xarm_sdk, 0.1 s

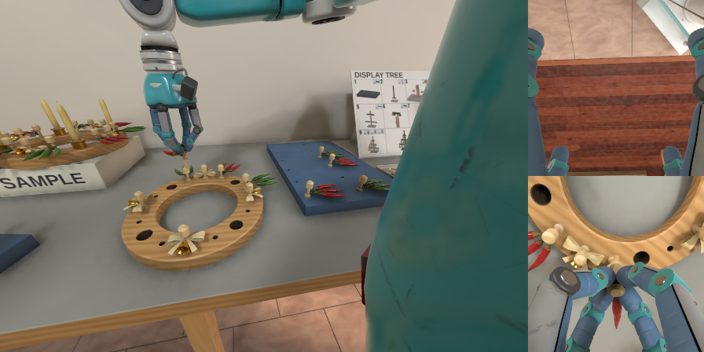R 471 -244 119, 0 0 -100, 82 58 0, 9, tips 0 -10 123, 10 0 123, 0 11 123, -11 0 123. L 304 347 338, 0 0 -100, 0 -100 0, 126, tips 0 73 123, 73 0 123, 0 -73 123, -73 0 123. Base. Head -53 29. Camera 132 -72 236, 53 -70 -48, -80 -61 0
right.set_servo_cartesian([471.1, -244.5, 119.3, 179.8, 0.0, 125.4])
right.set_gripper_position(58)
right.move_thumb(0.0, -10.5, 122.9)
right.move_index(10.1, 0.0, 123.1)
right.move_middle(0.0, 11.5, 122.7)
right.move_ring(-11.5, 0.0, 122.9)
left.set_servo_cartesian([303.7, 346.5, 338.4, -180.0, 0.1, 0.0])
left.set_gripper_position(850)
left.move_thumb(0.0, 72.7, 123.1)
left.move_index(72.8, 0.0, 123.1)
left.move_middle(0.0, -72.8, 123.1)
left.move_ring(-72.8, 0.0, 123.1)
base.move(0.0, 0.0, 0.0)
head.move(-52.7, 28.6)

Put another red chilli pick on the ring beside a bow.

right.set_servo_cartesian([483.0, -208.9, 112.0, 179.7, 0.6, 143.3])
right.set_gripper_position(0)
right.move_thumb(0.0, -2.1, 118.6)
right.move_index(-3.1, 0.0, 116.0)
right.move_middle(0.0, -0.7, 116.5)
right.move_ring(0.8, 0.0, 116.7)
left.set_servo_cartesian([303.7, 346.6, 338.5, -180.0, 0.1, 0.0])
